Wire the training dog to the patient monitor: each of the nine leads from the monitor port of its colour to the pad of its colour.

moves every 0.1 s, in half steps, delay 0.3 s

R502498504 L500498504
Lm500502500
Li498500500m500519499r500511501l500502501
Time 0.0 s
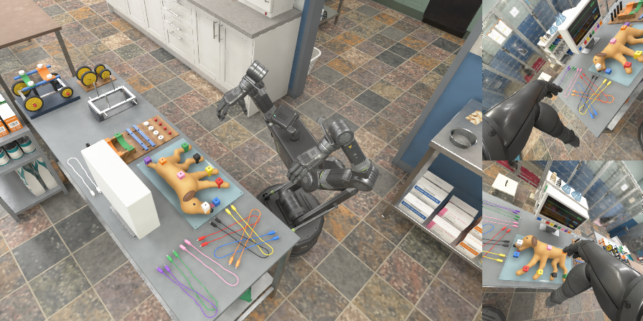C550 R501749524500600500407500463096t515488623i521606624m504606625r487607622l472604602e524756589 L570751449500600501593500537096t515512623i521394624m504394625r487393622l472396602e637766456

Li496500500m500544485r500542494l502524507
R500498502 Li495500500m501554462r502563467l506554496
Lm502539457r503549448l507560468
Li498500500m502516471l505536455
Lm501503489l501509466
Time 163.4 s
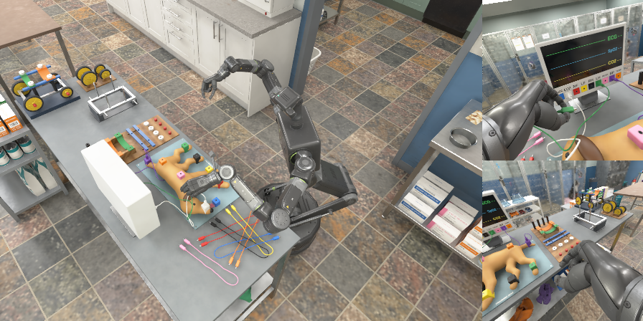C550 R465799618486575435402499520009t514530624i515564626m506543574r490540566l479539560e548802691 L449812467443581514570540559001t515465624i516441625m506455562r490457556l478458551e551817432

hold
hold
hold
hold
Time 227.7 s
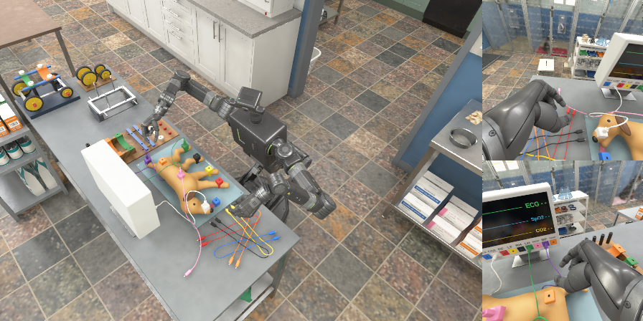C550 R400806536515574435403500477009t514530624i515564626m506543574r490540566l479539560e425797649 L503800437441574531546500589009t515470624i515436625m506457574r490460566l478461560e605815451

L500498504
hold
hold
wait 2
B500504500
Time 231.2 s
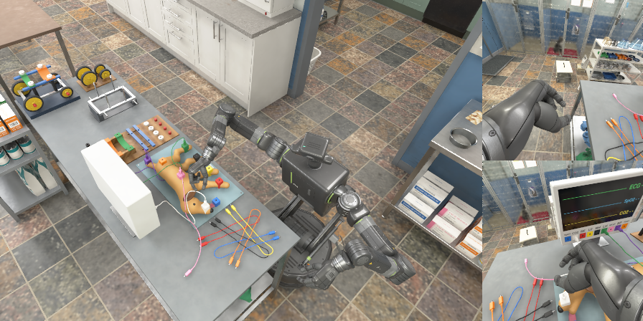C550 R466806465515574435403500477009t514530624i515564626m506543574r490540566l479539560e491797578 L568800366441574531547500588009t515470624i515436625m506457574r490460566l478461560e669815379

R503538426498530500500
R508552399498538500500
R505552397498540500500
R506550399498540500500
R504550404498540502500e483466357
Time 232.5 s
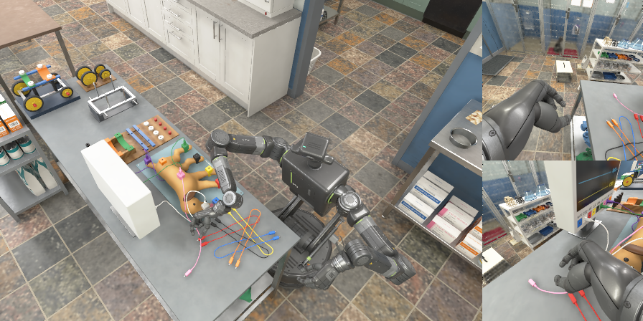C550 R465831418472572437408500540009t514530624i515564626m506543574r490540566l479539560e485786514 L568800366441574531547500588009t515470624i515436625m506457574r490460566l478461560e669815379

R496556440498524502500
R496544466
R495526488
R496516496
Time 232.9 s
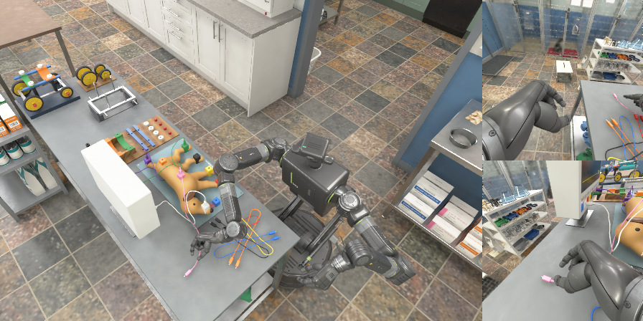C550 R465844399457572446422500562009t514530624i515564626m506543574r490540566l479539560e496796486 L568800366441574531547500588009t515470624i515436625m506457574r490460566l478461560e669815379

hold
R500502500
hold
hold
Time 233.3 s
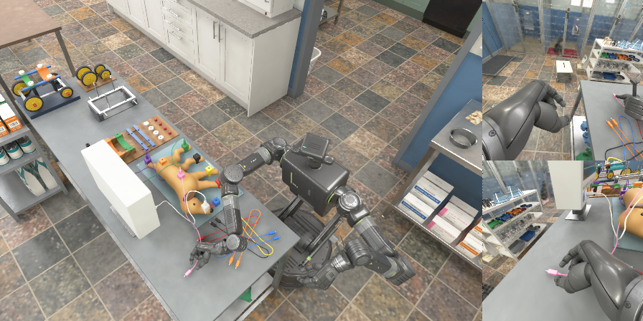C550 R464850395453571448425500566009t514530624i515564626m506543574r490540566l479539560e501802479 L568800366441574531547500588009t515470624i515436625m506457574r490460566l478461560e669815379

hold
hold
hold
R500496504
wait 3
R477514491
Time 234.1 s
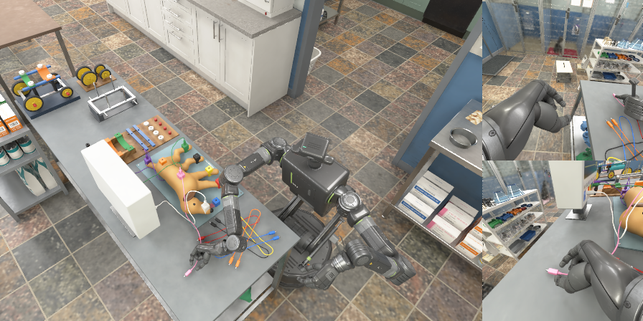C550 R464851394454571447425500566009t514530624i515564626m506543574r490540566l479539560e501802479 L568800366441574531547500588009t515470624i515436625m506457574r490460566l478461560e669815379

R459532485498500500500
R463540486
R482532495
R496520500
R500510504
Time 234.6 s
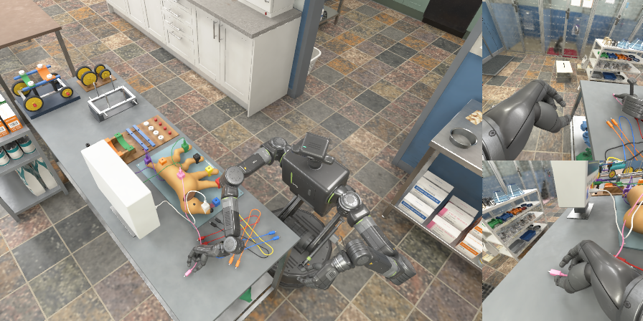C550 R460854392454571447425500566009t514530624i515564626m506543574r490540566l479539560e502805477 L568800366441574531547500588009t515470624i515436625m506457574r490460566l478461560e669815379

R500504504
hold
hold
hold
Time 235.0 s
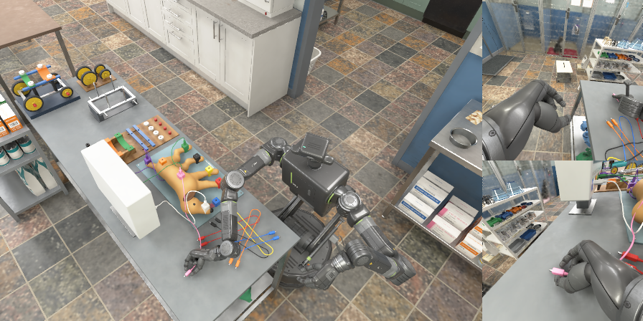C550 R458859391454571447425500566009t514530624i515564626m506543574r490540566l479539560e502809476 L568800366441574531547500588009t515470624i515436625m506457574r490460566l478461560e669815379

hold
R500498502t500503500i500497500
Rt500505500i500495500
Rt500505500i501495500
Rt500505500i501494500
Rt499501500
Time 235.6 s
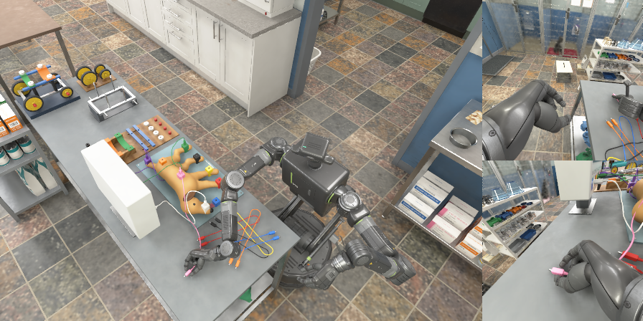C550 R458859391454571447425500566008t515530625i515563626m506543574r490540566l479539560e502809476 L568800366441574531547500588009t515470624i515436625m506457574r490460566l478461560e669815379

R500494504t500511497i501489497m500500499r500500499l500500499
R500478504t501521493i503480492m500500497r500500497l500500497
R500458502t501518494i503484493l501500497
R500430502t501514495i502487495m500500497r500500497
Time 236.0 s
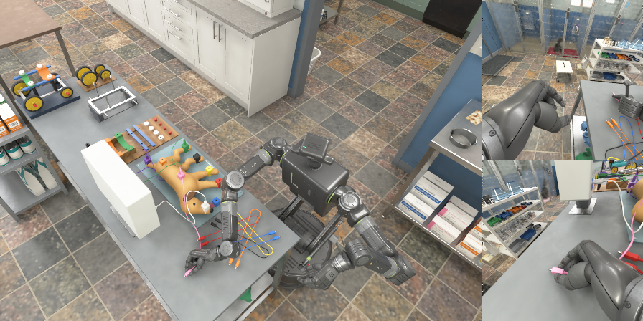C550 R458859391454571447425500566003t516534625i516559626m506543574r490540566l479539560e502809476 L568800366441574531547500588009t515470624i515436625m506457574r490460566l478461560e669815379

R500412502m500500497r500500497l501501498
R500396504500502500500t501514496m500500497r500500497l501500498
R500388504m500500497r500500497l500500498
R500382502502502500500m500500497r500500497l500500498
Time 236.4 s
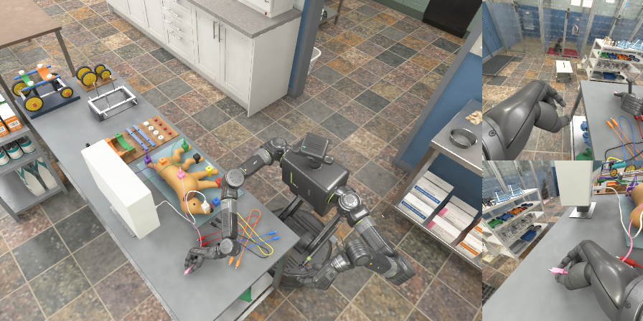C550 R458852391453571447425500566000t515535625i516558626m506544571r490540563l479539557e502805477 L568800366441574531547500588009t515470624i515436625m506457574r490460566l478461560e669815379

R500380502
R499382508502502502500m500500497r499501498l500501498e520464495
R493384518e510470499
R480394535502502502500t502515495i503485495m500501497
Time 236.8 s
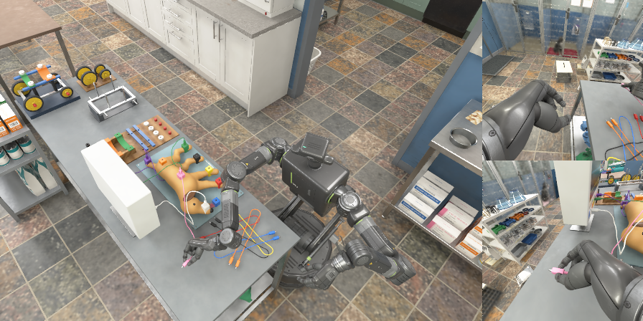C550 R457834392453571448426500567001t515535625i516558626m506544568r491540560l479540554e504794478 L568800366441574531547500588009t515470624i515436625m506457574r490460566l478461560e669815379

R470404556t502514496i502487496r500501499l500501499
R461430577500502500500
R452454591500502500500i502486495r500502499l500501499
R446480600502502502500
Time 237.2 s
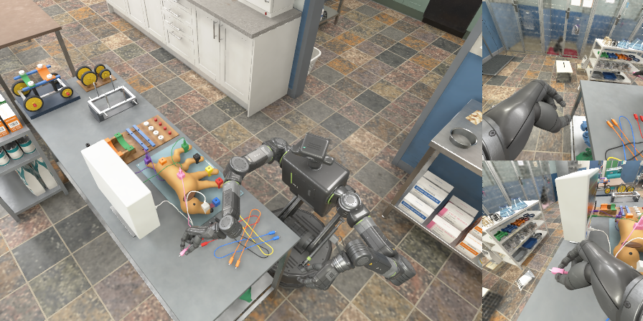C550 R456808394452572450426498568001t514535625i516558626m507544564r490541557l479541552e506786479 L568800366441574531547500588009t515470624i515436625m506457574r490460566l478461560e669815379

R445498604502502502500
R447508604
R445510604502502500500
R447512604502504500500
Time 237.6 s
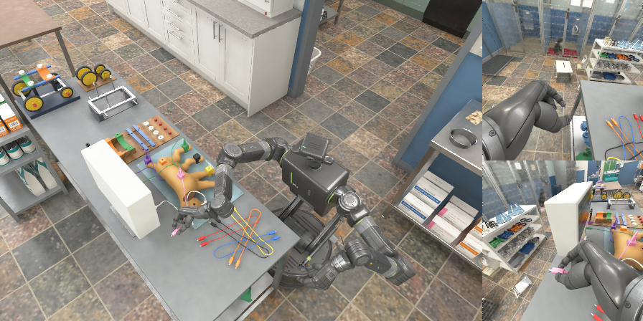C550 R447798411451572451427497568001t515535625i516558626m507545563r490542556l478542551e497780494 L568800366441574531547500588009t515470624i515436625m506457574r490460566l478461560e669815379

R446514602
R446514602
R445514604502502500500
R447512604
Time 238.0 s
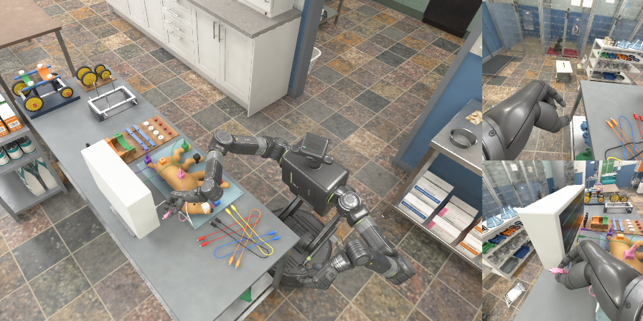C550 R436801431450572452428496570001t515535625i516558626m507545563r490543556l478542551e487781513 L568800366441574531547500588009t515470624i515436625m506457574r490460566l478461560e669815379

R446512602502502502500
R444512602502502502500
R447514604
R446514602502502500500
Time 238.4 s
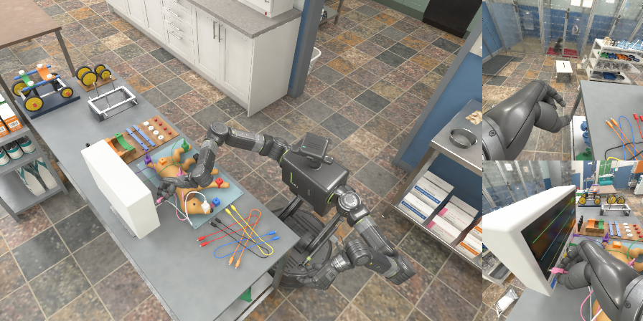C550 R425804451449573453429496570001t515535625i516558626m507545563r490543556l478542551e482784532 L568800366441574531547500588009t515470624i515436625m506457574r490460566l478461560e670815379

R447514604502504500500
R444516600502504502500
R442520598e510524561
R438532588502502502500e509520548
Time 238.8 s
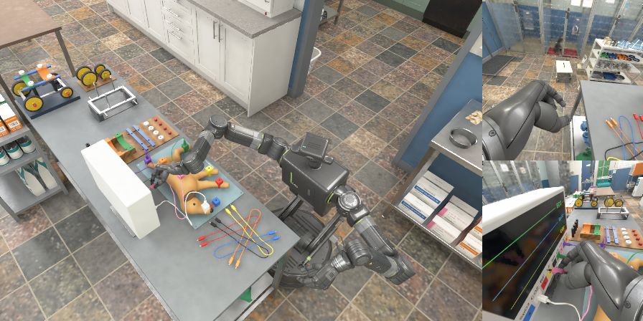C550 R413807472448573455430494571001t515535625i516558626m507545563r490543556l478542551e482790548 L568800366441574531547500588009t515470624i515436625m506457574r490460566l478461560e669815379

R433542575
R431558547
R433570518502502500500
R449564493t503516494i502484494
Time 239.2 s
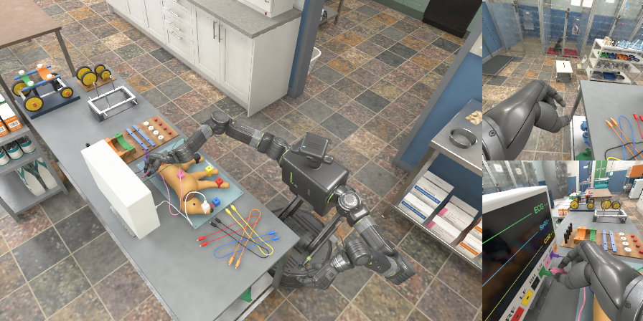C550 R403810489447573457431493572001t515535625i516558626m507545563r490543556l478542551e483794560 L568800366441574531547500588009t515470624i515436625m506457574r490460566l478461560e669815379

R469546482500502502500t503519493i503481493
R485526483t503521492i504479491
R493514490t502514496i502486495r500501499
Rt502513496
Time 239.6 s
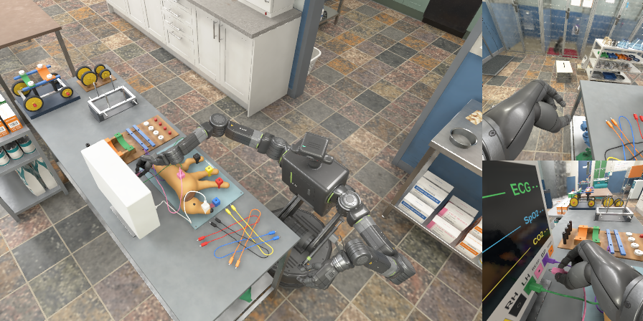C550 R388825496447574458432492573001t515535625i516558626m507545563r490543556l478542551e482799558 L568800366441575531547500588009t515470624i515436625m506457574r490460566l478461560e669815379

hold
Rt503514495
hold
hold
